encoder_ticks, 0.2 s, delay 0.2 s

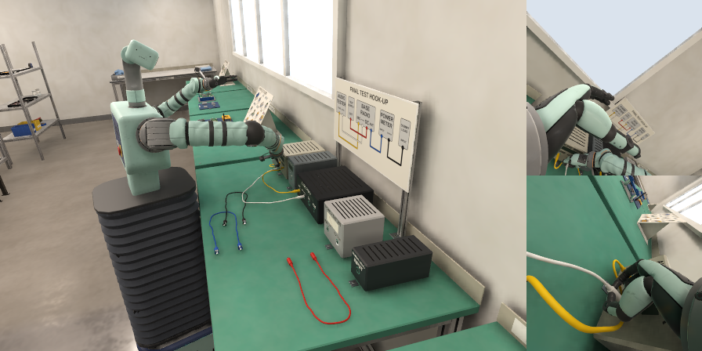R joints 83 36 -96 70 111 -29 -25, 586 -52 888, 20 -7 -98, 31 95 0, 1, tips 14 29 90, 15 48 92, 5 38 53. L joints 31 66 -1 117 121 -32 80, 467 196 1312, -2 -98 18, -100 2 3, 81, tips 13 10 103, 18 -89 104, 3 -89 105. Torso joints 296. Base. Camera -135 -1375 1553, 40 82 -42, 88 -46 -7
2988,2461,955,2846,3307,1714,1759,1,14,29,90,15,48,92,5,38,53,2402,2801,2040,3381,3425,1681,2961,81,13,10,103,18,-89,104,3,-89,105,296,0,0,2048

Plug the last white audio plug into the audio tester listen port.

3002,2470,930,2881,3272,1737,1805,0,15,35,87,16,41,88,5,38,53,2402,2801,2041,3381,3425,1680,2961,81,13,10,103,18,-89,104,3,-89,105,296,0,0,2048
